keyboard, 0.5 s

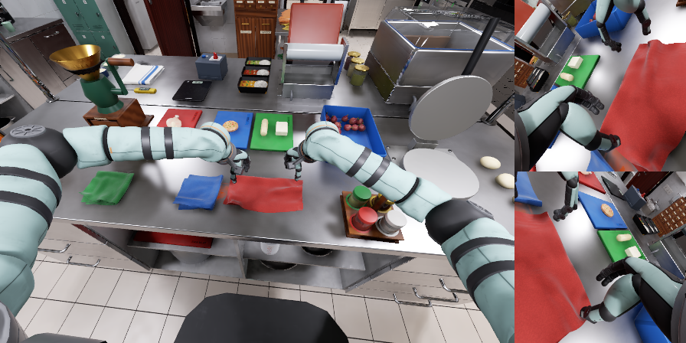R 111 494 414, 2 99 -12, -31 12 94, 49, tips 13 8 104, 18 70 105, 3 70 105. L -59 492 401, -5 99 -12, -49 -13 -86, 50, tips 13 -8 104, 18 -70 105, 4 -70 105. Base. Head 6 46. Camera 1423, -1 77 64, 100 1 0

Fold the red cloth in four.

R> a19 r8 w3 i4 q17 j2 L> d18 r8 s24 i3 e17 l2
